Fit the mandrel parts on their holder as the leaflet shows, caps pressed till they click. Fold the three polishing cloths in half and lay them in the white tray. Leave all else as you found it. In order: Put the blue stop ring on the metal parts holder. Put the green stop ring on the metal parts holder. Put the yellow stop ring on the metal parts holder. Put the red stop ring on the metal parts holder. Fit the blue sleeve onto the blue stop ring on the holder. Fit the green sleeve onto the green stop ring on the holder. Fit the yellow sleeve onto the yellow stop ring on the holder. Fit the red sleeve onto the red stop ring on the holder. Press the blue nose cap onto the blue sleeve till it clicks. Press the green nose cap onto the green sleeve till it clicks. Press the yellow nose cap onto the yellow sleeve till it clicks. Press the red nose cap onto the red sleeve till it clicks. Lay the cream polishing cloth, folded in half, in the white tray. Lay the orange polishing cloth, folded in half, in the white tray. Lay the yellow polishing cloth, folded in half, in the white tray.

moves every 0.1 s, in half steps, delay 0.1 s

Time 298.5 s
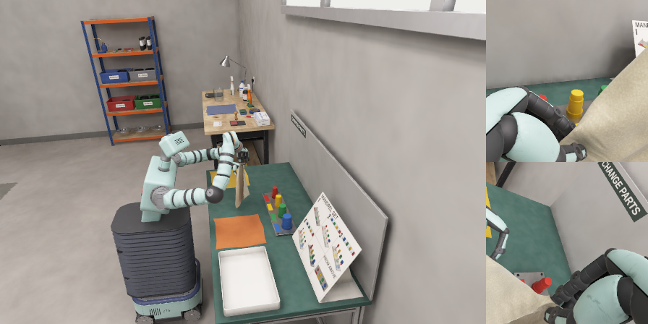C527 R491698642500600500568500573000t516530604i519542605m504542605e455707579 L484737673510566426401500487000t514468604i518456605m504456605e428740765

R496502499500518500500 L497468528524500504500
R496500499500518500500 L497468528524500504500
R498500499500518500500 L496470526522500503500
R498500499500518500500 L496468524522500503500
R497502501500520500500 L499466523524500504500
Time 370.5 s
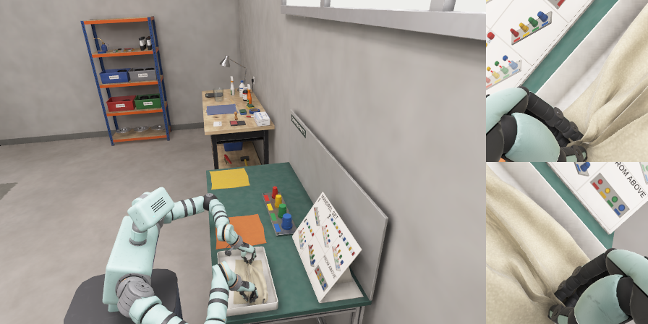C527 R496775482501600500599499513001t514533603i518547605m503548605e460744406 L496775535501600500401501487001t513469604i519457605m504455605e445734602

R497468501t501512496 L496470499
R500468500 L497470501t501485494
R502470501499500502500m501497499 L497468501
R502470501t501513495 L498470499499500502500
R500468500i499490496m501496499 L496470499t501485495
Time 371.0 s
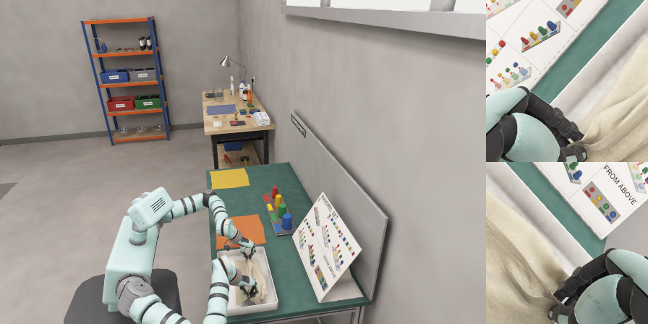C527 R496768482500600500599500513001t514533603i518547605m503547604e461739406 L496767535501600500401501487001t513470604i519457605m503455605e445729602

R500470500 L496472499
R499474502 L496476499
R497480501i498490496 L498480499t501484494
R498486499 L497484501i497511495
R500490500
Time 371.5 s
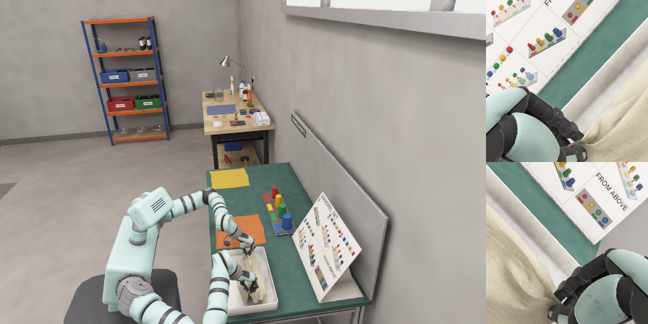C527 R497762482500600500599500513001t514533603i518547605m504547605e462734407 L496761535500600500401500487000t513469604i519457605m503455605e445725602

hold
hold
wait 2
R497492501 L498490499
R497486501 L496482499
R500480500 L496474499
